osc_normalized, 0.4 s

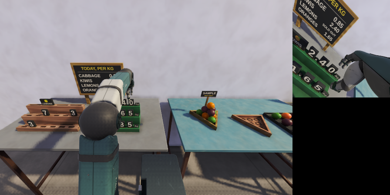R 58 -640 255, -1 -10 -99, -2 -99 10, 57, tips 15 11 125, 24 83 125, 7 83 125. Base. Head -90 28. Camera -60 82 630, 0 -88 -47, -100 0 0

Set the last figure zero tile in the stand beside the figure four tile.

[0.006, 0.349, 0.026, -0.005, 0.014, 0.013, -0.18, 0.000, 0.000, 0.000, 0.000, 0.000, 0.000, 0.000, 0.000, 0.000, 0.000, 0.000, 0.000, 0.000, 0.000]
